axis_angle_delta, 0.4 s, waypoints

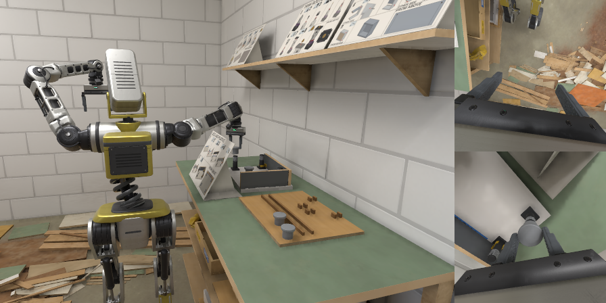R 417 -596 1004, 0 0 -100, 57 82 0, 49. L 373 153 1246, 0 0 -100, 0 100 0, 110. Base. Camera -1253 -54 1371, 94 -27 -22, -28 -96 1

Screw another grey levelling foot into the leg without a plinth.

right position: -0.2 0.1 -2.6; gripper: 4.4
base: 0.0 0.0 0.0
